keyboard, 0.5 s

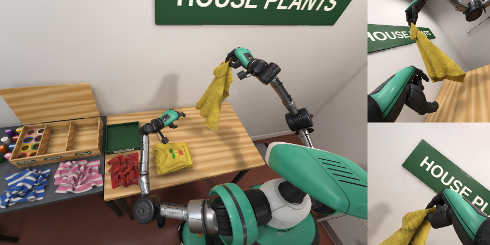R 250 405 722, -29 74 61, -31 -68 67, 0, tips 12 41 122, 17 54 124, 7 45 63, -10 43 56, -22 41 51. L 50 711 603, 50 75 44, -53 66 -53, 39, tips 15 -10 124, 15 -84 125, 6 -43 74, -10 -40 66, -22 -39 60. Base. Camera 971, 8 76 64, 99 -10 0

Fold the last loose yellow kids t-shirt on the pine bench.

L> d6 f9 w18 k16 l14 x1 thumb 0 -1 0 index 0 1 0
